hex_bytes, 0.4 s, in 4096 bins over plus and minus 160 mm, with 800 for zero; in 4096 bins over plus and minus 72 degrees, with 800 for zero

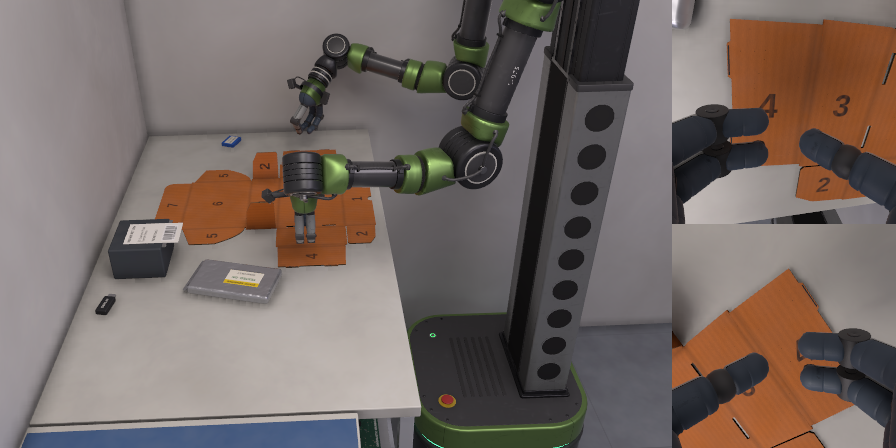R -106 821 1745, -29 96 -7, 47 21 86, 18, tips 0 -18 129, 12 17 131, -12 17 131. L -78 824 1259, -1 98 22, -4 -22 98, 18, tips 0 18 130, 12 -18 131, -12 -17 131. Base. Camera 892, -1 54 84, 100 2 0

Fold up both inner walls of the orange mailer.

8168548247FA80B817DAE8008008008008008008008008007E87A681E800800800D9E800800800800800800800800800800800800
